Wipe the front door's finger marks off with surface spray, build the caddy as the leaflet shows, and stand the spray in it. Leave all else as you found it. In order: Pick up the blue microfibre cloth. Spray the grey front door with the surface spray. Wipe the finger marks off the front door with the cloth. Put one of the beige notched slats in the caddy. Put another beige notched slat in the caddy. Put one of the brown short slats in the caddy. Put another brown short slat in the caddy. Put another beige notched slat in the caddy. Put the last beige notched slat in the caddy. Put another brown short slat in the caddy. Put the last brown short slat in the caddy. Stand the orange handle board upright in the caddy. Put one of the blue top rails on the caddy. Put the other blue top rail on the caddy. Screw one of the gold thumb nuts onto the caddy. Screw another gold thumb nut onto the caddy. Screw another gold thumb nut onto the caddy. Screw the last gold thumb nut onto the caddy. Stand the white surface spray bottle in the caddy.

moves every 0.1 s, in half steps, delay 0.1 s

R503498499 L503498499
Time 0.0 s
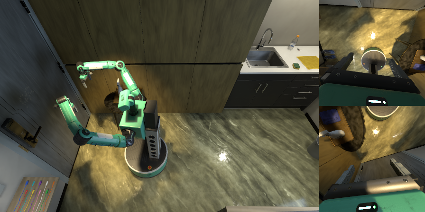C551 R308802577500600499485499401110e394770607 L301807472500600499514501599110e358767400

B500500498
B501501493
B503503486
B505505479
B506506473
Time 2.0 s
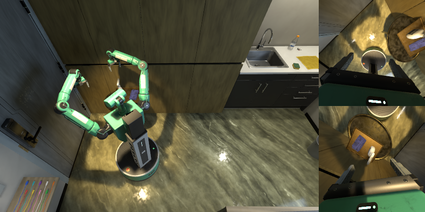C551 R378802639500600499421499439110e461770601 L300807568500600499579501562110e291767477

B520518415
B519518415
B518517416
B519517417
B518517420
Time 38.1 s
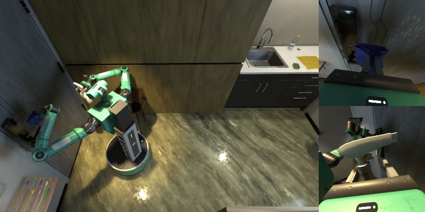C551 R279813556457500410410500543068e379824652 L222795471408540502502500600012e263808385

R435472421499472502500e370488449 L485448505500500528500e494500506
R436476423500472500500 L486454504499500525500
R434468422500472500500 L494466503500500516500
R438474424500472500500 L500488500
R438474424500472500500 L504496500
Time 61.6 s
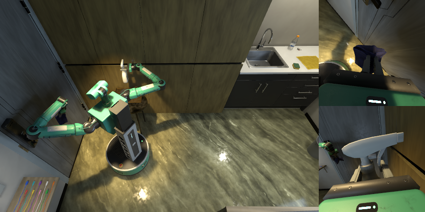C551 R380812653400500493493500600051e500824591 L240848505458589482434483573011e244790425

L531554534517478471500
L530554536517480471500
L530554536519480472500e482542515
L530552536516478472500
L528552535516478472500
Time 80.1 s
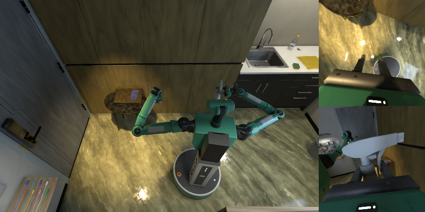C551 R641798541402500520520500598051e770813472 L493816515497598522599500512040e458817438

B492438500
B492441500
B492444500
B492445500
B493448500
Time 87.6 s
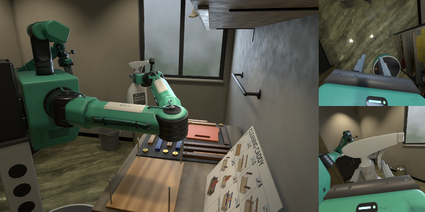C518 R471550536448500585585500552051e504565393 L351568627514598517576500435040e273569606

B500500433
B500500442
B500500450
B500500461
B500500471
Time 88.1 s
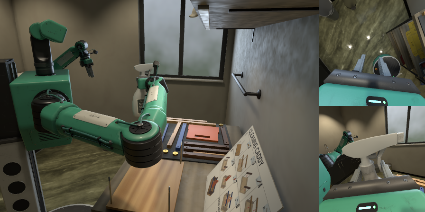C518 R481550511468500595595500532051e484565366 L384568626517598513560500420040e301569622

B500500482
B500500491
B500500492
B500500484
B500500472
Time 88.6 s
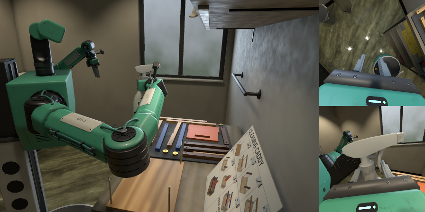C518 R483550504473500596596500527051e478565360 L393568624518598512555500417040e309569625

B500500462
B500500452
B500500442
B500500434
B500500429
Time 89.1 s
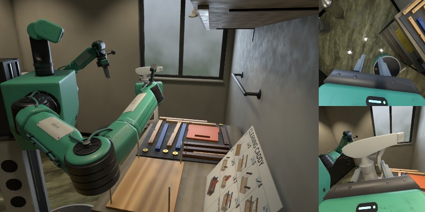C518 R486550483490500600600500510051e454565340 L418568617520598509540500408040e338569633

B500500424
B500500421
B500500420
B500500420
B500500423
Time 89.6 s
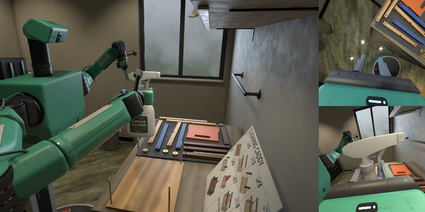C518 R483550448519500598598500481051e412565320 L456568596522598503513500401040e385569633

B500500426
B500500432
B500500439
B500500447
B500500458
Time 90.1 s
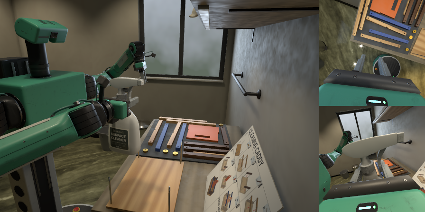C518 R473550418543500590590500457051e373565313 L484568568522598497487500401040e422569623

B500500468
B500500478
B500500490
hold
hold
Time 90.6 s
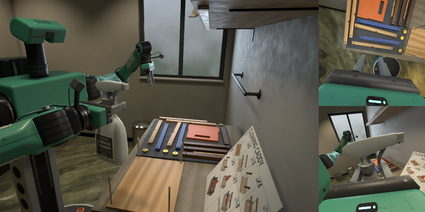C518 R467550409551500586586500449051e362565313 L491568558521598495479500402040e432569619

hold
hold
hold
B500500499
B500501499
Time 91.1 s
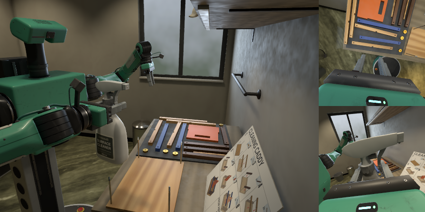C518 R467550409551500586586500449051e362565313 L491568558521598495479500402040e432569619

B500502499
B500503500
B499504499
B499504498
B499505498
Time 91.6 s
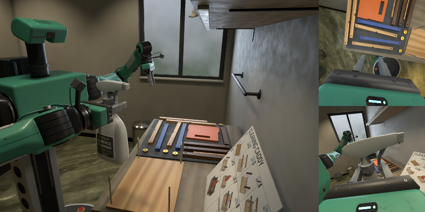C518 R468550410551500586586500449051e361565314 L492568559521598495478500402040e433569620

B500506498
B500507498
B499508497
B499509497
B499509497
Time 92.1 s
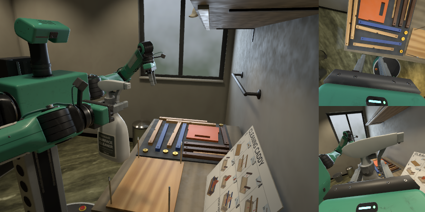C518 R469550413552500586586500448051e362565318 L494568561521598495478500403040e436569623

B499509497
B499510497
B499510497
B499510497
B499511496
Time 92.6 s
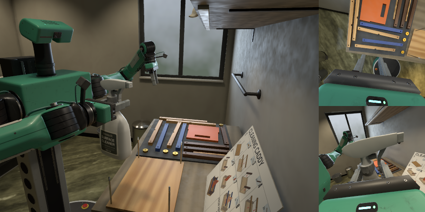C518 R470550416553500585585500447051e362565323 L497568564521598495476500403040e440569627

B499511496
B498511496
B498511496
B499511496
B499511497
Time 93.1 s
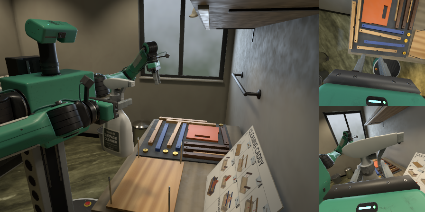C518 R471550420554500584584500446051e362565328 L500568568521598495475500403040e444569632

B499510497
B499510497
B499509497
B499509497
B499508497
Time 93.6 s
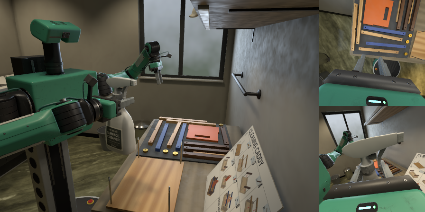C518 R473550424555500584584500445051e362565333 L504568571521598494474500403040e448569635

B499508497
B499507497
B500507498
B500506498
B499505498
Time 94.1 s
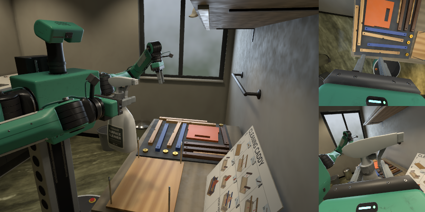C518 R474550427556500583583500444051e362565337 L506568573521598494473500404040e451569638

B499504499
hold
B500502499
hold
B500504498
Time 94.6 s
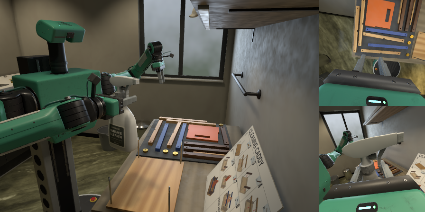C518 R474550428556500583583500444051e362565338 L507568574521598494473500404040e452569639

B499513496
B498522493
B497522493
hold
hold
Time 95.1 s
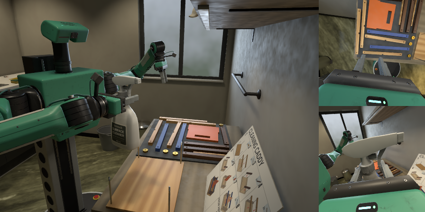C518 R477550434558501582582500442051e363565345 L512569580521598493471500404040e458569645

hold
hold
hold
hold
hold
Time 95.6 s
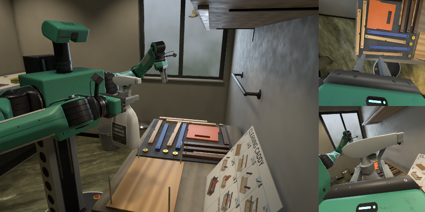C518 R476550433558500582582500442051e363565345 L512568579521598494471500404040e458569645

hold
hold
hold
hold
R468498490 L498512493501488509500
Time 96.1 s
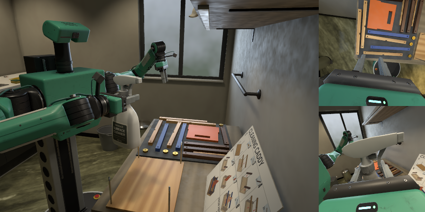C518 R476550433558500582582500442051e363565345 L512568579521598494471500404040e458569645

R440500477 L501524484504476520500e525472493
R426502468 L499528477505470525500e530466491
R426502470 L500530475503470524500
R427504473 L503532476503468518500
R429502473 L506534475500466513500
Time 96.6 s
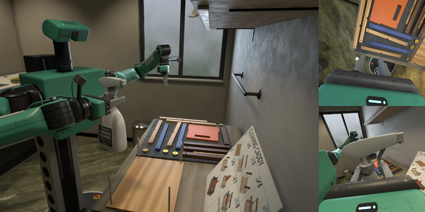C518 R461551426558500582582500442051e342567346 L513575574504600499493500400040e465563642

R429502473 L508536473500464506500e513480492
R428502475 L509536471499464502500
R427502473 L510536470500462500500
R429500471 L510536470498462499500
R429502471 L512538470498462499500
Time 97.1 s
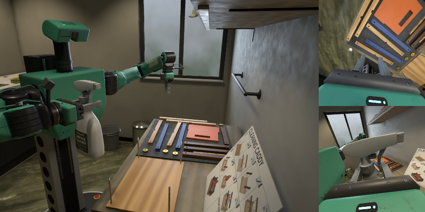C518 R442552419558500582582500442051e318565353 L516585566500600500527500404040e469560640

R429504473 L512538470500462500500
R433506474 L512536470500462500500
R437508474e435488540 L511536472500462500500
R441510475501496503500e442492538 L510538470500462500500
R442512477503494505500e453490535 L512538470500462500500
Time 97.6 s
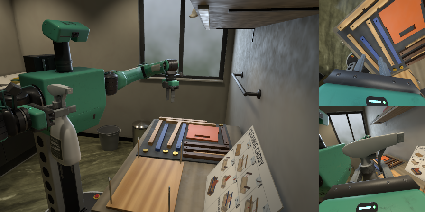C518 R425554411558500582582500442051e299561365 L519596558499600500559501419040e476561637

R447516477505492506500e461490530 L512536470498462499500
R450520478506492508500 L511538472500462500500
R454522481506492508500 L509538471501462498500
R455524482506490508500 L512538470501462498500
R458524480506490508500 L511536472498462499500
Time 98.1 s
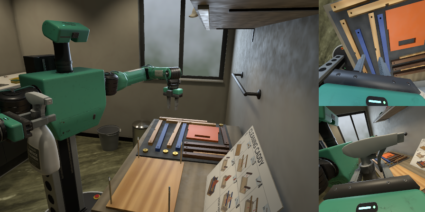C518 R411560405552500585585508448051e290559372 L522606550500600501583500445040e484563632

R458526480505490510500 L511538472498462499500
R455526482503492509500 L510542476500466500500
R459524485504492508500 L507544479500474500500
R473514492503494505500 L503548490500484500500
R490502497 L501548498
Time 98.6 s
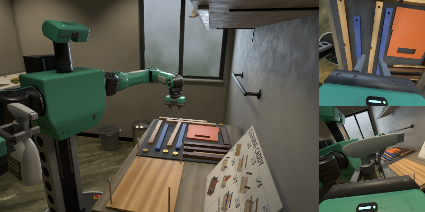C518 R401567400545500589588517455051e286556376 L525618543500600501596500472040e489565628

L499532502
L499510502
L497500501
hold
hold
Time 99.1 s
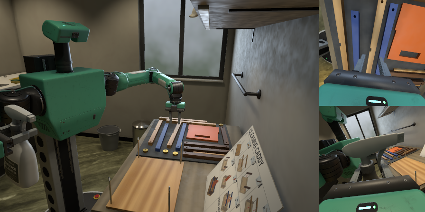C518 R400567400545500589588517456051e287556376 L525624543500600501596500473040e489566628

hold
hold
hold
R501498504 L499498502
L499498504
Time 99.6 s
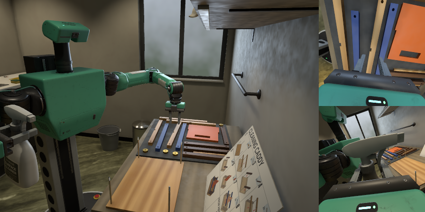C518 R401567400545500589588517456051e287556376 L525624543500600501596500473040e489566628

hold
hold
hold
L501526503500500500497
L503554505
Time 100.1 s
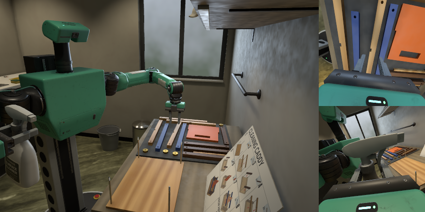C518 R401567400545500589588517456051e287556376 L525624543500600501596500473040e489566628

L503566505
L503564505501500498500
L501552504
L499536502
L497524501
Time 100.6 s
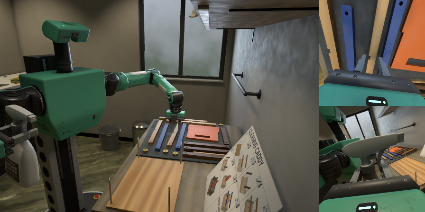C518 R401567400545500589588517456051e287556376 L526640544500600501596500473037e490568627

L498516499
hold
hold
L499498502
hold
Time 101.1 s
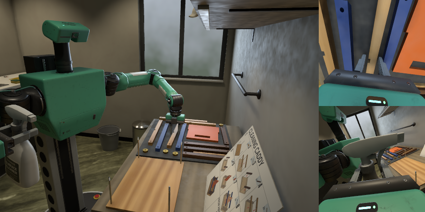C518 R401567400545500589588517456051e287556376 L526643544500600501596500473037e490568627

L499498502500500500463
hold
hold
hold
hold
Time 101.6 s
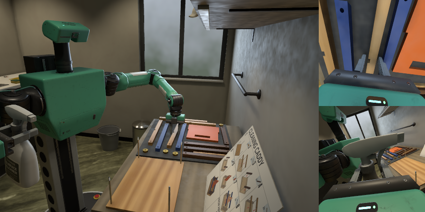C518 R401567400545500589588517456051e287556376 L526643544500600501596500473031e490568627

hold
L497498501
L497486501
L499468502
L499440502
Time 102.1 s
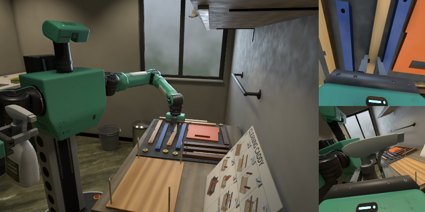C518 R401567400545500589588517456051e287556376 L526640544500600501596500473024e490568627

L497418501
L497404501
L499404502
R499498502 L500402500
L500410500
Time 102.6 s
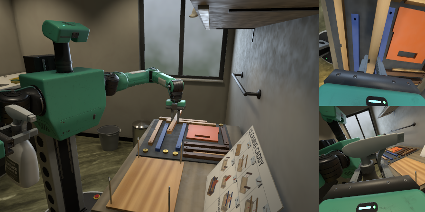C518 R401567400545500589588517456051e287556376 L526616544500600501596500473024e489565629

L497444501
L497480501
hold
hold
hold
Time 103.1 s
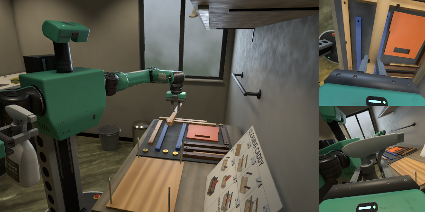C518 R401567400545500589588517456051e287556376 L526609544500600501596500473024e489565628

hold
L494496458
L492496413e572518439
L491496390497500501500e584522415
L492494393
